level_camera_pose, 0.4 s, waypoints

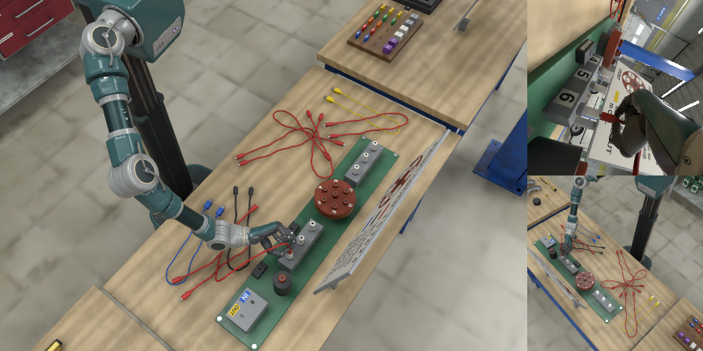R 25 1257 523, 77 26 -58, 62 -13 77, 0, tips 15 38 104, 19 54 109, 7 45 63, -10 43 56, -22 42 51. Base. Camera 2181, -4 85 53, 100 5 0
R506814381577526442562487577000t500500500i500500500m500500500r500500500l500500500 B500500500

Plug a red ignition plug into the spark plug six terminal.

R506817380577529442563487577000t504515492i505482487l501499501
